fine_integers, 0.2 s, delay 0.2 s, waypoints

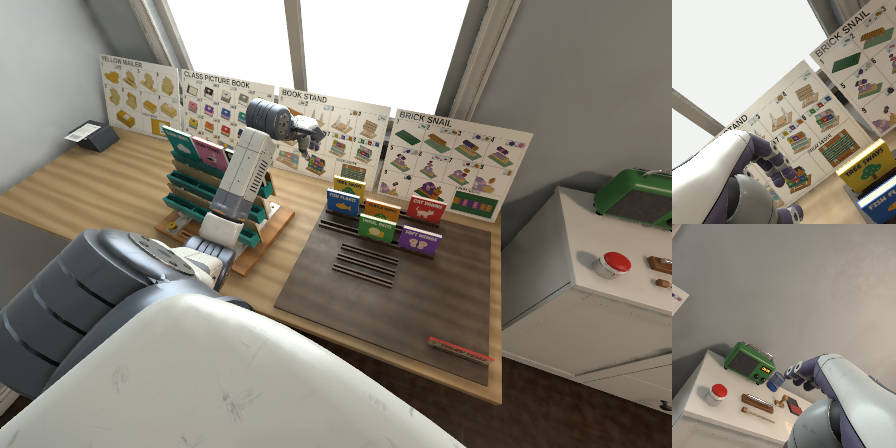R 502 -405 379, 53 0 -85, 85 0 53, 96, tips 15 -12 123, 21 106 124, 4 106 125, -13 107 122, -28 104 102. L 579 480 267, 18 5 -98, -96 -23 -18, 25, tips 15 -27 125, 24 -67 125, 7 -67 125, -10 -40 66, -21 -39 60. Base. Head 37 52. Camera 110 45 754, 49 36 -79, 60 -80 0
50154,-40500,37948,19034,19052,5416,9600,1501,-1210,12305,2109,10570,12422,397,10637,12530,-1254,10677,12160,-2812,10443,10218,57856,48028,26688,-23445,18526,-1634,2521,1471,-2656,12464,2361,-6686,12526,661,-6668,12535,-995,-4001,6599,-2148,-3897,5960,0,0,0,6376,9139

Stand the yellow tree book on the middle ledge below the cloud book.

50082,-40488,37971,18891,18969,5481,9600,1492,-1200,12307,2112,10562,12425,393,10631,12533,-1256,10666,12164,-2812,10435,10223,65311,42854,20563,-23456,18428,-1683,2504,1458,-2651,12461,2360,-6720,12526,659,-6673,12532,-999,-4011,6536,-2099,-3921,5963,7,-12,-6,6288,9124
